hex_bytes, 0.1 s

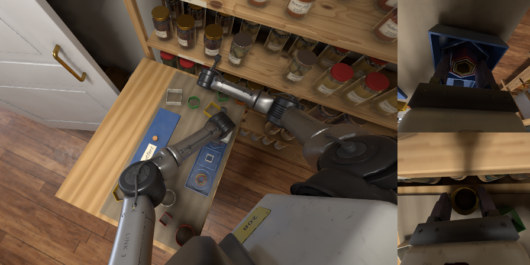R 61 744 531, 15 82 55, 97 0 -26, 56. L 84 745 219, 0 100 0, 92 0 -38, 53. Base. Camera 795, 0 95 32, 100 0 0

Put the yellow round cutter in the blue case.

8248007CB8008008008AC7FF8007A78008008006F9800800800
